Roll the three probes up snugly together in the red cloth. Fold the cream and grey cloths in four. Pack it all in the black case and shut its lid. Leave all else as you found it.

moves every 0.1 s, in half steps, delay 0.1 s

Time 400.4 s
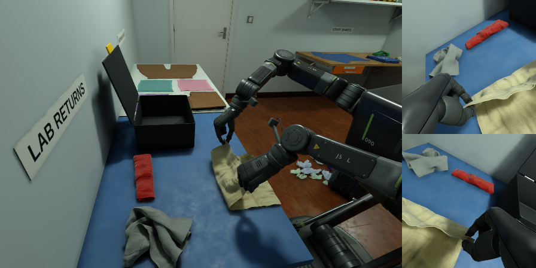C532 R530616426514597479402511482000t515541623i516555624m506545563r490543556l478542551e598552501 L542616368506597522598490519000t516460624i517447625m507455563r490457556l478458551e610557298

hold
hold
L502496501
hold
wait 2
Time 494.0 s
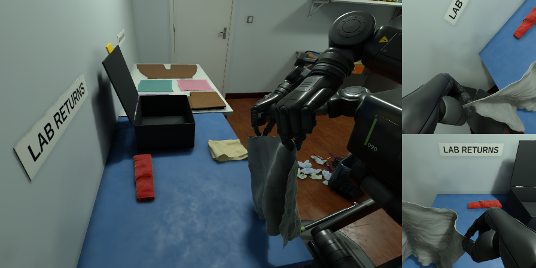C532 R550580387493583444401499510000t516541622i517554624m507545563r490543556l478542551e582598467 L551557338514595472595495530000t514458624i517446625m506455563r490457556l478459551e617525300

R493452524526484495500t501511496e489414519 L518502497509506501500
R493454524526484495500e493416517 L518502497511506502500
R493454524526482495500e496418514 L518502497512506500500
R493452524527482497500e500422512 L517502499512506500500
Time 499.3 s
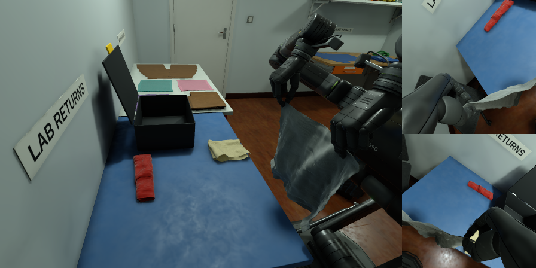C532 R571562406522597494404521482000t516542622i517554624m507545563r490543556l478542551e592544485 L583563341523597490596479518000t514458624i517446625m506455563r490457556l478459551e629528281

hold
hold
hold
hold
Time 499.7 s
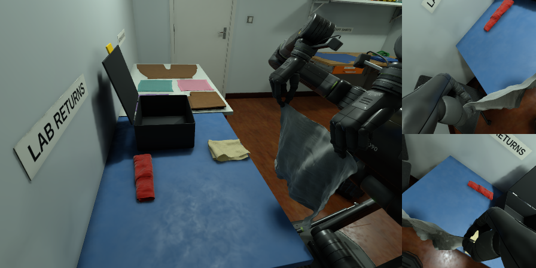C532 R570563406522597494404521482000t516542622i517554624m507545563r490543556l478542551e592544485 L583563341523597490596479518000t514458624i517446625m506455563r490457556l478459551e629528281

hold
hold
hold
hold
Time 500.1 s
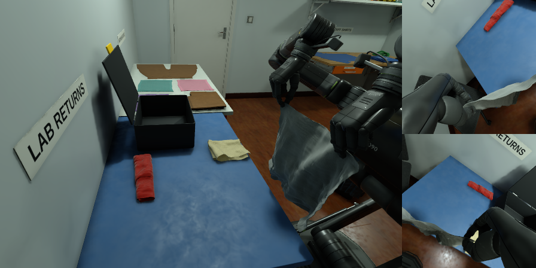C532 R571562406522597494404521482000t516542622i517554624m507545563r490543556l478542551e592544485 L583563341523597490596479518000t514458624i517446625m506455563r490457556l478459551e629528281

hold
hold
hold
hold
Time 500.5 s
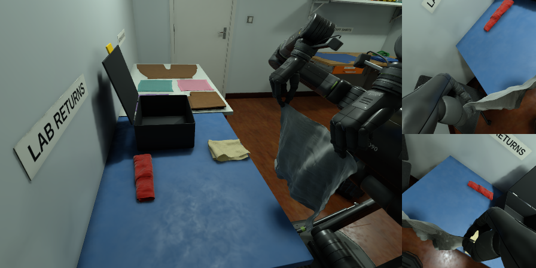C532 R571562406522597494404521482000t516542622i517554624m507545563r490543556l478542551e592544485 L583563341523597490596479518000t514458624i517446625m506455563r490457556l478459551e629528281

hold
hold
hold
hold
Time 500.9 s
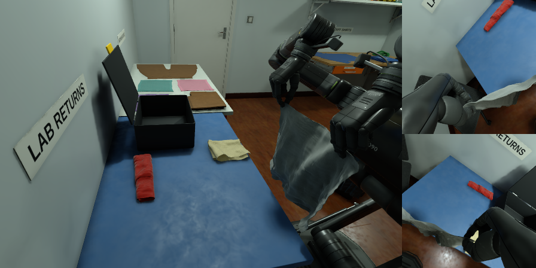C532 R571562406522597494404521482000t516542622i517554624m507545563r490543556l478542551e592544485 L583563341523597490596479518000t514458624i517446625m506455563r490457556l478459551e629528281

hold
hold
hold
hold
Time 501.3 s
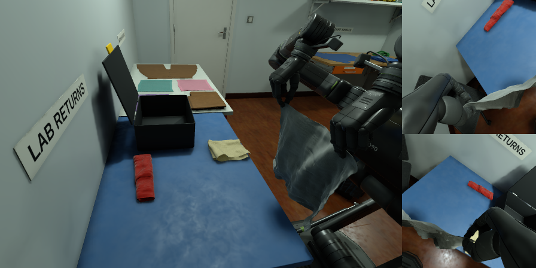C532 R571562406522597494404521482000t516542622i517554624m507545563r490543556l478542551e592544485 L583563341523597490596479518000t514458624i517446625m506455563r490457556l478459551e629528281

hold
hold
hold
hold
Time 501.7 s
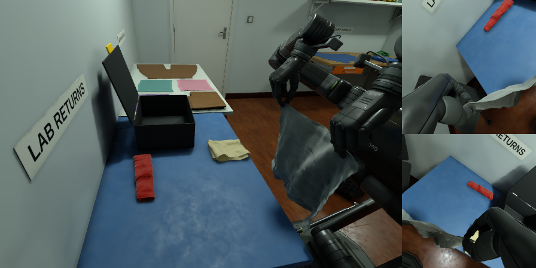C532 R571562406522597494404521482000t516542622i517554624m507545563r490543556l478542551e592544485 L583563341523597490596479518000t514458624i517446625m506455563r490457556l478459551e629528281

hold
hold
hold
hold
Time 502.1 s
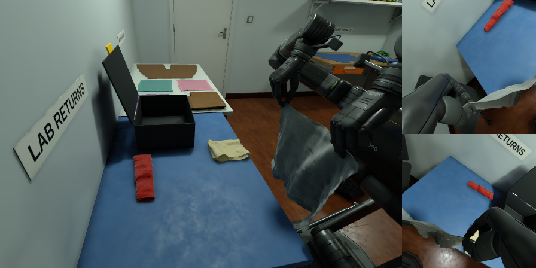C532 R571562406522597494404521482000t516542622i517554624m507545563r490543556l478542551e592544485 L583563341523597490596479518000t514458624i517446625m506455563r490457556l478459551e629528281

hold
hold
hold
R511508502499500497500 L511508502499500497500
R519516504501500494500 L518518501500500496500
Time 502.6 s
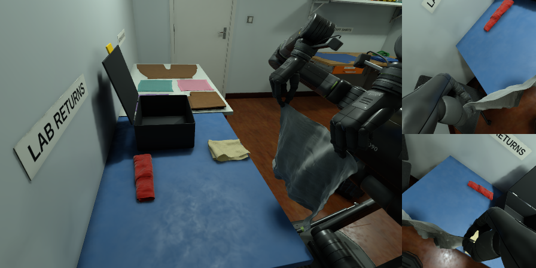C532 R571562406522597494404521482000t516542622i517554624m507545563r490543556l478542551e592544485 L583563341523597490596479518000t514458624i517446625m506455563r490457556l478459551e629528281

R522524506502500492500 L525524501502500492500
R522524506501500494500 L523524500502500492500
R517526503500500496500 L516526500
R509528501 L507528500
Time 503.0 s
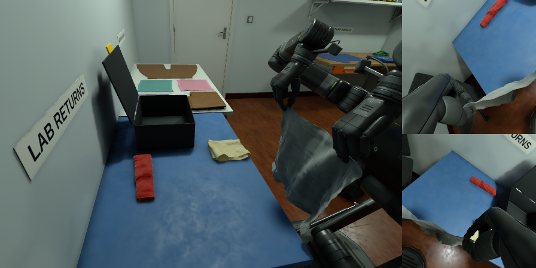C532 R574567407526596495405525482000t516542622i517554624m507545563r490543556l478542551e592546486 L586567342527596491595475518000t514458624i517446625m506455563r490457556l478459551e629530280

R502530501501500498500 L503530499e500506496
R500530500 L501530498
R502528501 L503530499501500498500
R503530499 L503530499
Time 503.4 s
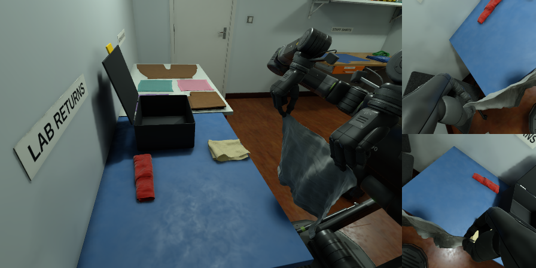C532 R575573408528596495405526482000t516542622i517554624m507545563r490543556l478542551e592549488 L587573342528596491595474518000t514458624i517446625m506455563r490457556l478459551e629532279

R502530501 L503530499
R503530499501500498500 L501530498
R502530501 L501530498
R503530499 L503530499
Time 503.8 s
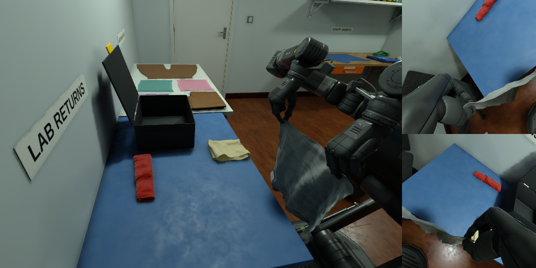C532 R575579408528596495405527482000t516542622i517554624m507545563r490543556l478542551e592552489 L587579341529595491595473518000t514458624i517446625m506455563r490457556l478459551e628535277

R502530501 L503530499
R500528500 L500528500500500500500
R491522499 L492524498
R481518496 L481518496
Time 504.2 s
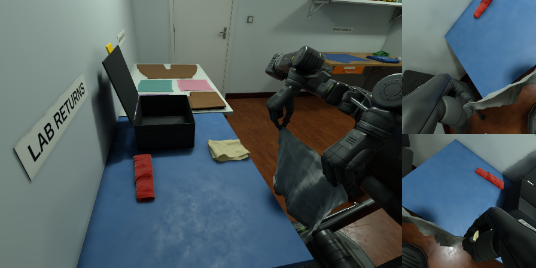C532 R575585408529596495405527482000t516542622i517554624m507545563r490543556l478542551e592555490 L587585341529595491595473518000t514458624i517446625m506455563r490457556l478459551e627537277

R475514495 L475514495
R475514495499500502500 L474514494
R475514495 L475512495499500502500
R475514495e496504495 L475512495
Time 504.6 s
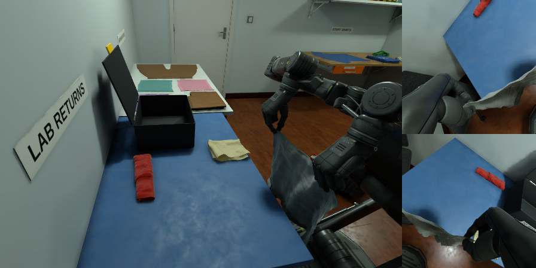C532 R570589407528596495405527482000t516542622i517554624m507545563r490543556l478542551e591557490 L582589341529595491595472518000t514458624i517446625m506455563r490457556l478459551e625540277

R475512495e496502495 L475514495
R475512495499500502500 L475514495501500503500
R475512495 L475514495
R475514495 L475512495
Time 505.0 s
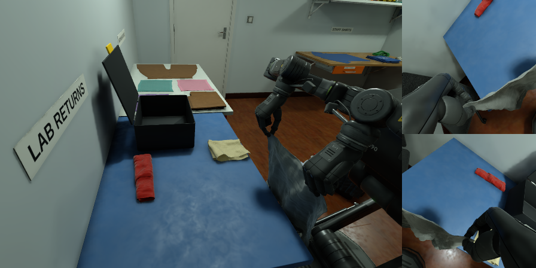C532 R565592406528596495405527482000t516542622i517554624m507545563r490543556l478542551e590558489 L577592339529595491595473518000t514458624i517446625m506455563r490457556l478459551e623542277

R475514495501500503500 L475514495499500502500e491504507
R475514495 L474512496
R475512495 L475512495
R475512495499502502500 L475514495
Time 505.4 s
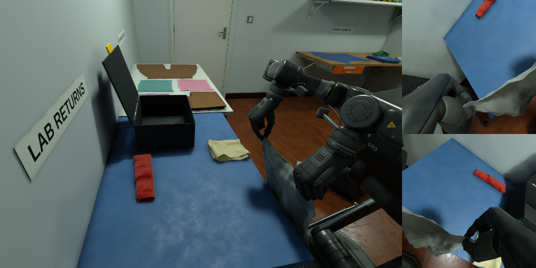C532 R560595405527596495405526482000t516542622i517554624m507545563r490543556l478542551e589560487 L572595339528596491595474518000t514458624i517446625m506455563r490457556l478459551e622543278

R475512495 L475514495501500503500
R475514495499500502500 L475514495
R475514495 L475512495
R477514496 L477512496499500502500
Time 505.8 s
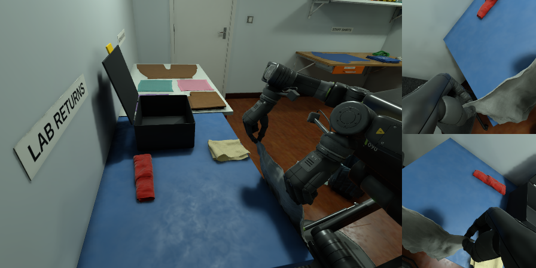C532 R554598404526596494405525483000t516542622i517554624m507545563r490543556l478542551e587561486 L566598338527596491595475518000t514458624i517446625m506455563r490457556l478459551e620545279

R485508498 L486508496
R496500500501500503500
R503496499
hold
